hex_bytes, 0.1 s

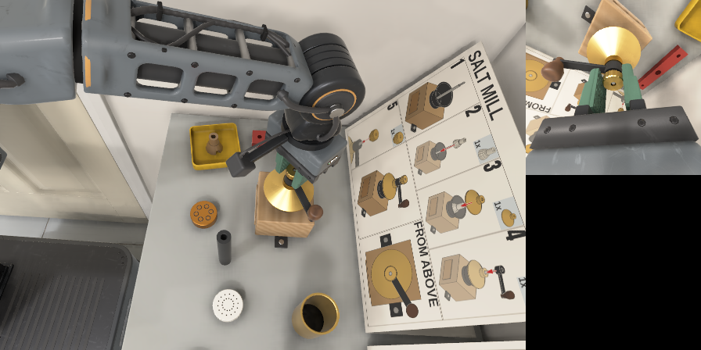R 85 452 266, 0 100 0, -67 0 74, 25. Camera 1380, 7 87 49, 100 -8 0

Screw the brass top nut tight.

800800800800800800A11
